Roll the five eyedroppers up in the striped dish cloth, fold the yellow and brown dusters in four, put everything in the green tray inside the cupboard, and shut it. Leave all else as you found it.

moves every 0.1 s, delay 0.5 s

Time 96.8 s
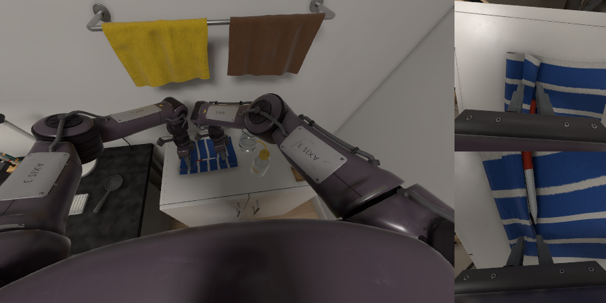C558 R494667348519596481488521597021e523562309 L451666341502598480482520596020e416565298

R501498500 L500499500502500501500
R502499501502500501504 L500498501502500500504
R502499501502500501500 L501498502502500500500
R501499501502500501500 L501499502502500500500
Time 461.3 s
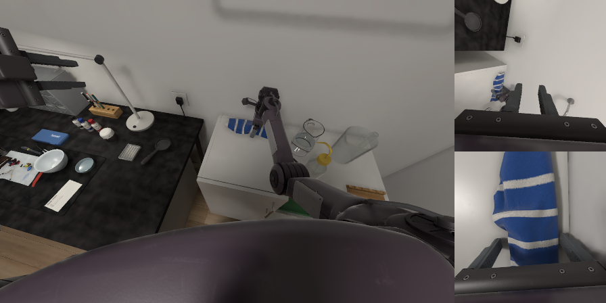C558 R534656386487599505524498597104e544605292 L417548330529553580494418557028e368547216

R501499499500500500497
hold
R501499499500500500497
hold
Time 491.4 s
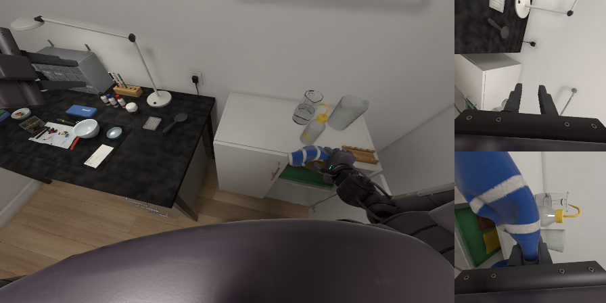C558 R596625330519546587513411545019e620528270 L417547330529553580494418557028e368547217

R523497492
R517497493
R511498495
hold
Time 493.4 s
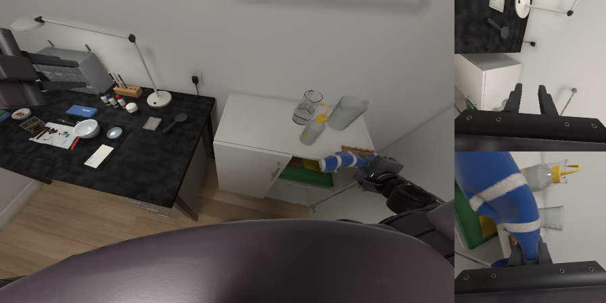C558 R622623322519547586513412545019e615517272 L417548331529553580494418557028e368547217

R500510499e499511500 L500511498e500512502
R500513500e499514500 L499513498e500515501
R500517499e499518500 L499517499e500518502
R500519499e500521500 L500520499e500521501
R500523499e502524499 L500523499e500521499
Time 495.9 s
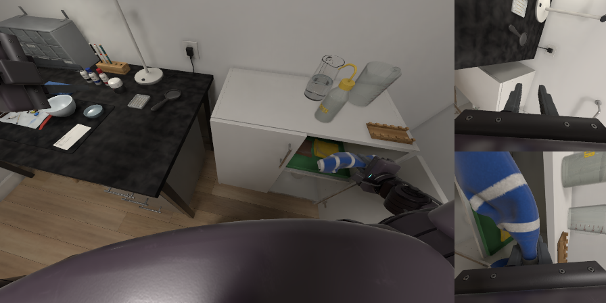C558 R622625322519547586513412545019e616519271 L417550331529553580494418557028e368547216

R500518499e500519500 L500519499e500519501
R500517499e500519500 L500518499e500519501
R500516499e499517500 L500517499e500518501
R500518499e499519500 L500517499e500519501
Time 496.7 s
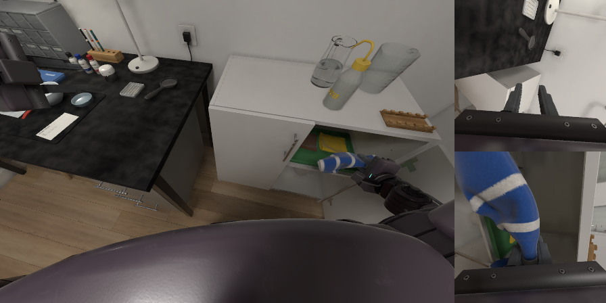C558 R622624322519547586513412545019e616519272 L417550331529553580494418557028e368547216

R500518499e500519501 L500518499e500519501
R500517499e500518500 L500517499e500518501
R500517499e500518500 L500518499e500518501
R500516499e499517500 L500516499e500518501
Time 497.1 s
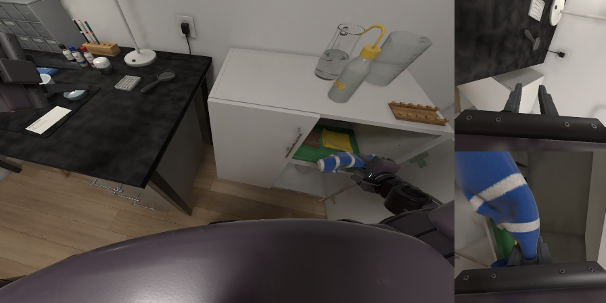C558 R622624322519547586513412545019e616519271 L417549331529553580494418557028e368547216

R500514499e497515501 L500514499e499519503
R500511499e495512502 L500512499e499519506
R500508500e497509502 L499508499e499513504
R500504500e499506501 L499505499e500506501
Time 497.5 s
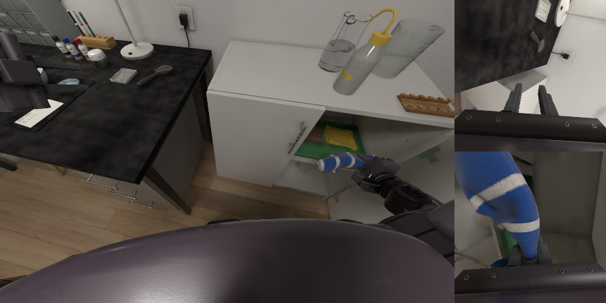C558 R622624322519547586513412545019e616519272 L417549331529553580494418557028e368547216

hold
hold
hold
hold
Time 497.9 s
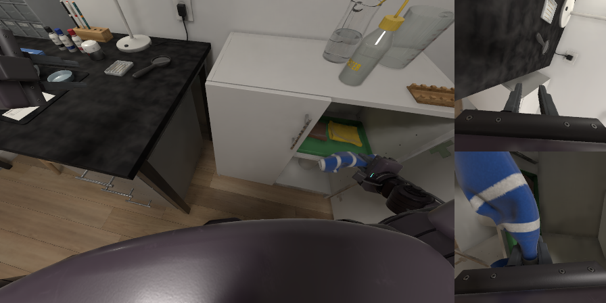C558 R622623322519547586513412546019e615517272 L417547331529553580494418557028e368547218

hold
hold
hold
hold
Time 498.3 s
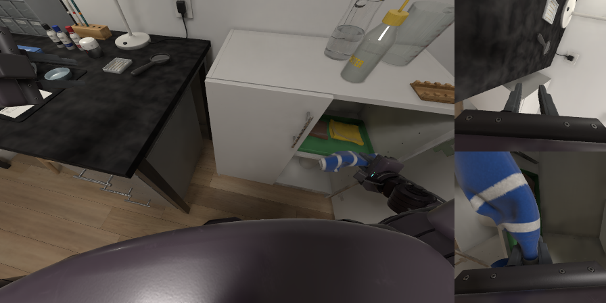C558 R622622322519547586513412545019e614517272 L417547331529553580494418557028e368547218

hold
R502500510502500500500
R505500521503499500500
R507500529504499499500
R508500532504499499500
R508500534504499499500e505509498
R508500534505499499500e506511500
R508500533505499499500e507514498
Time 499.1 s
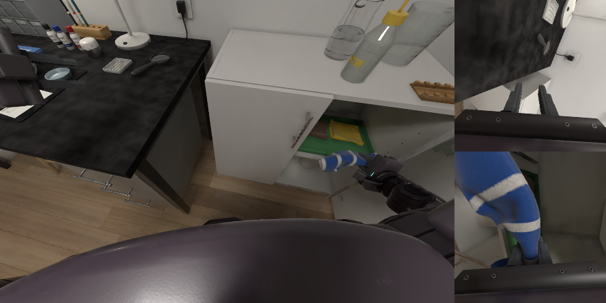C558 R622622324519546587513411544019e615517272 L417547331529553580494418557028e368547218

R509501533504499499500e508515495
R508501534503499499500e507515496
R508501533502499499500e506516498
R508501533e506516497
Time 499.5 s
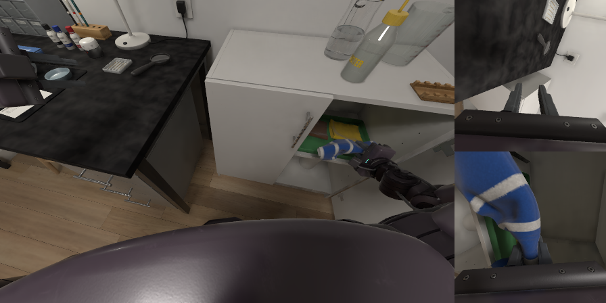C558 R626623338518540590511409539019e617520271 L417547331529553580494418557028e368547218

R508501533501500500500e507521496
R507501533502500500500e508525494
R507502532e507528495
R507502530501500499500e505526497
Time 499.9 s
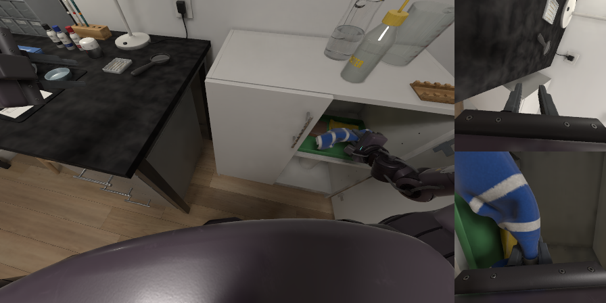C558 R630623353517534592509406533019e620527269 L417547331529553580494418557028e367547217

R508501526e500519507
R506501519e496509514
R502500514e495502514
R500500507
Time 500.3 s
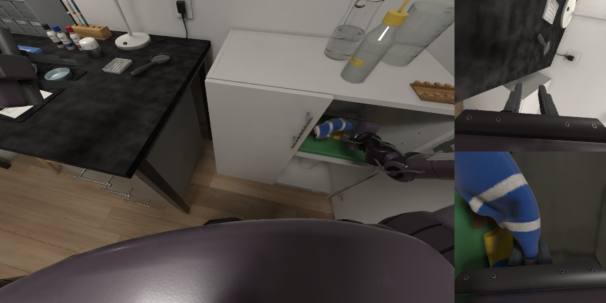C558 R634625371517532593508405531019e624539266 L417547331529553580494418557028e368547217

hold
hold
hold
hold
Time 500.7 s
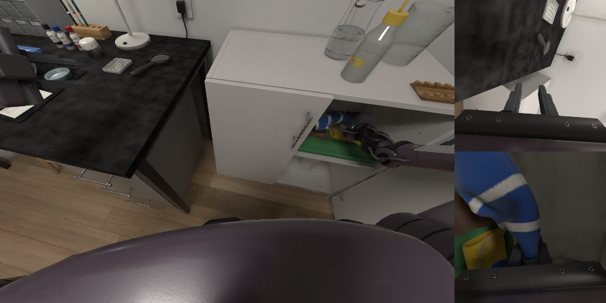C558 R637626380517531594507405530019e623544269 L417547330529553580494418557028e367547217

hold
R499498499
hold
R499498499
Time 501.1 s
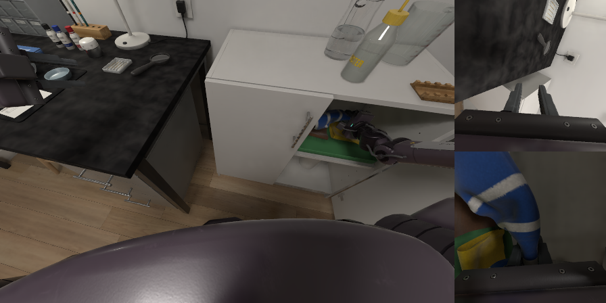C558 R637626383517531594507405530019e623544271 L417547330529553580494418557028e367547217

hold
hold
hold
hold
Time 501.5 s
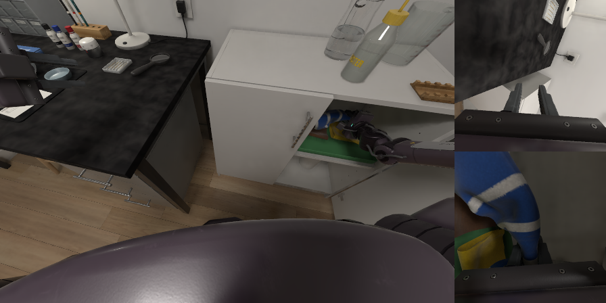C558 R637626382517531594507405530019e623544271 L417547330529553580494418557028e367547217

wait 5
Re502504496
Re504508492
Re504510491
Re504509491
hold
R500498499501500500500
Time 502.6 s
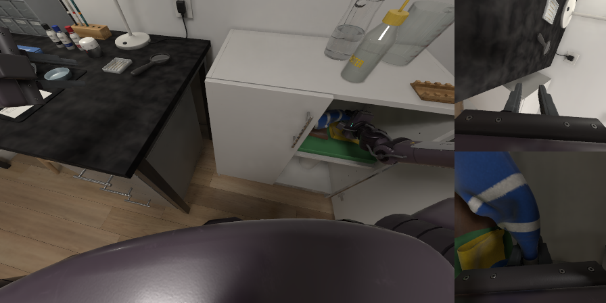C558 R637626382517531594507405530019e623544271 L417547330529553580494418557028e368547217

hold
hold
hold
hold
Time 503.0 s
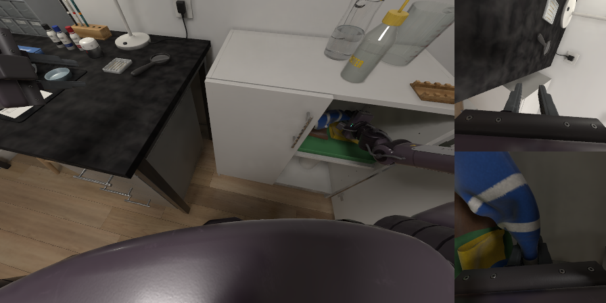C558 R637626382517531593507405530019e625548266 L417547330529553580494418557028e367547217

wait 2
R499500499
R499508497498500501500
R499517495496500501500e493493518
R498522492494500501500e489489526
R497522490493500501500e489490524
R497520487493500502500e493494514
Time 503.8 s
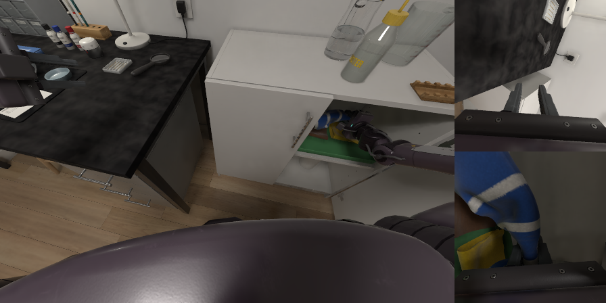C558 R637626382517530594507405530019e625548266 L417547330529553580494418557028e367547217

R496518484492500502500e498495503
R496516483491500502500
R496515484491501502500
R497513486491501502500
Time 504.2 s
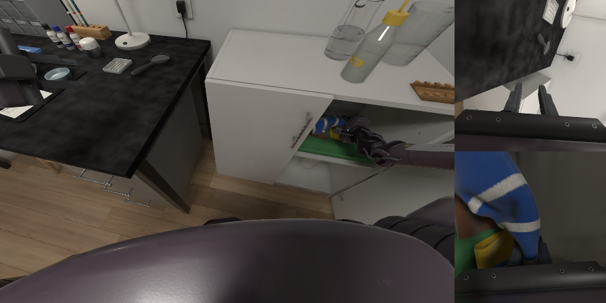C558 R636634380516537591509407536019e622546273 L417547330529553580494418557028e368547217

R497510488491500502500
R497509489491499502500
R497508491491500502500
R497507492491500502500
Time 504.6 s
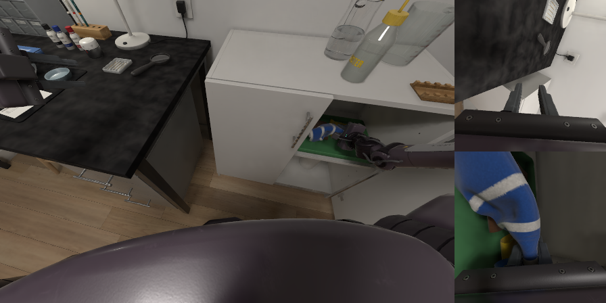C558 R634642373515549586512413548019e621543275 L417547330529553580494418557028e368547217

R497506492492500502500
R499504493494500502500
R499502495495500501500
hold
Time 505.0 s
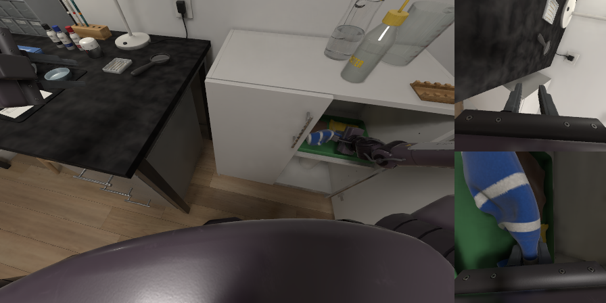C558 R633648369514561578514421559019e621541274 L417547330529553580494418557028e368547217

hold
R500499499
hold
hold
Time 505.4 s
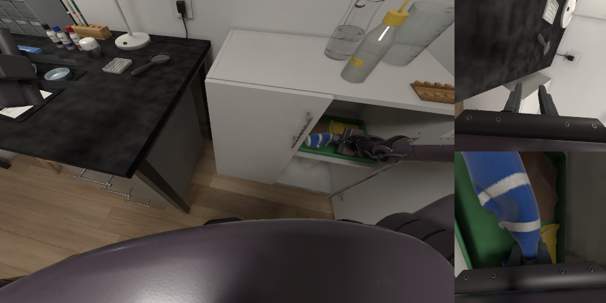C558 R633650366512569571517428567019e621539274 L417547330529553580494418557028e368547217

R500501498498500501500
R499503496495500501500
R499504496494500501500
R498505496494500502500e494496510
R499505495493500502500e494495509
R499503496493500501500
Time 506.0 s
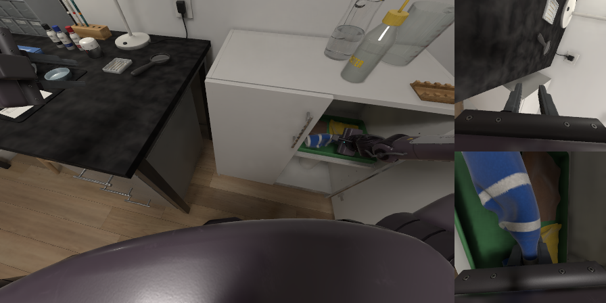C558 R632651365512570570517429569019e620538275 L417547330529553580494418557028e368547217

R499503495494500501500
R499503495494500502500
R499502496493500502500
R499502496494500501500
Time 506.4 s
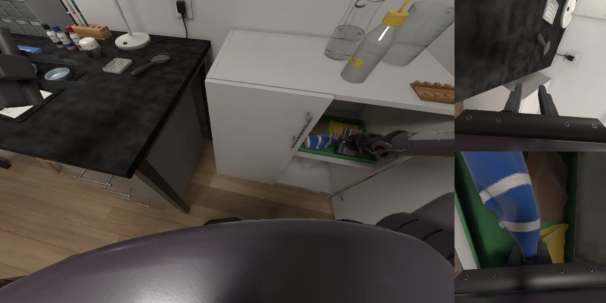C558 R632653364510576564518436574019e619537277 L417547330529553580494418557028e368547217

R499501496495500501500
R499501497496500501500
hold
hold
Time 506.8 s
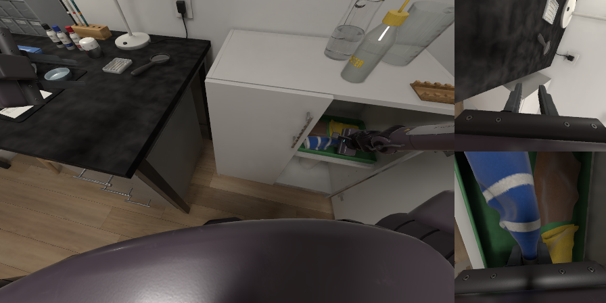C558 R632655362508583556520444580018e617536280 L417547330529553580494418557028e368547217

hold
hold
R500498500500500500508
R500497502500500500519
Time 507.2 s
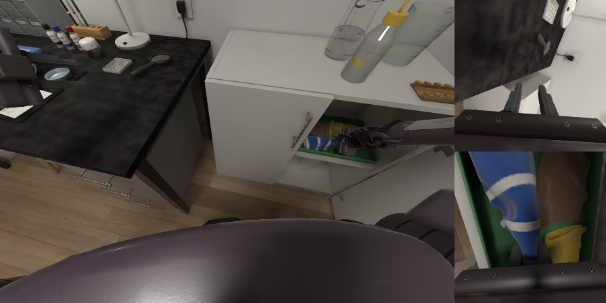C558 R631656361507587549521451585019e616535282 L417547330529553580494418557028e368547217

R500497502
R500496502500500500532
R500495500
R500496496500500500512
R500494495501500500500
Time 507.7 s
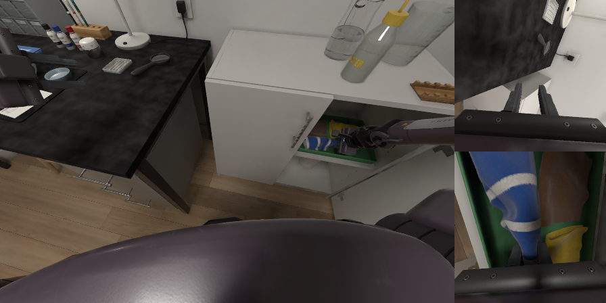C558 R631656361507587549521451585018e616535282 L417547330529553580494418557028e368547217

R499494493502500500504
R498490493503500499500
R498487492504500499500
R498483492506500499500
